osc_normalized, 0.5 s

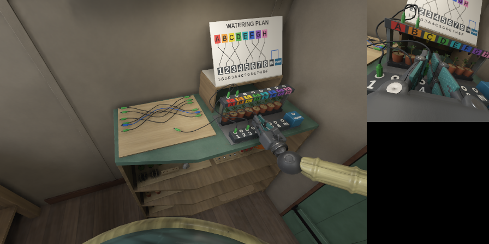R 751 -221 978, 92 40 0, 40 -92 0, 10. Base. Camera 131 15 1520, 70 14 -70, 20 -98 0

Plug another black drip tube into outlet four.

[0.009, -0.009, -0.065, 0.014, 0.003, 0.014, 0.99, 0.000, 0.000, 0.000]
